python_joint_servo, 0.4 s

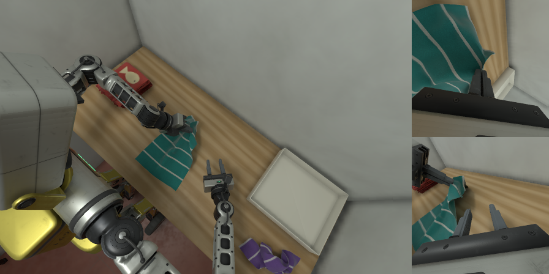R joints 71 95 -102 124 -15 11 -96, 403 -264 894, 64 64 -42, 71 -71 -1, 40. L joints 80 18 -91 110 -134 62 146, 441 -91 903, 48 -47 -74, 53 -52 67, 2. Torso joints 363. Base. Camera 216 -298 1653, 31 17 -94, 64 -77 8
right.servo_j([1.238, 1.651, -1.772, 2.157, -0.268, 0.199, -1.683])
right.gripper.move(0.040)
left.servo_j([1.396, 0.317, -1.594, 1.925, -2.346, 1.089, 2.554])
left.gripper.move(0.002)
torso.move(0.363)
base.move(0.000, 0.000, 0.000)

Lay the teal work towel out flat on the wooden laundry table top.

right.servo_j([1.236, 1.652, -1.770, 2.158, -0.272, 0.199, -1.678])
left.servo_j([1.402, 0.339, -1.602, 1.967, -2.394, 1.076, 2.592])
left.gripper.move(0.003)
